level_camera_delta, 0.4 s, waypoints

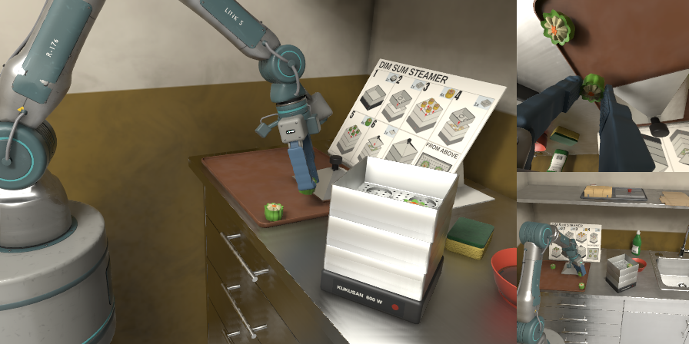R 118 379 911, 28 96 -8, 26 0 96, 33. Camera 446, 1 37 93, 100 -2 0

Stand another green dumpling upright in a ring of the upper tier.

R509434483500502499499
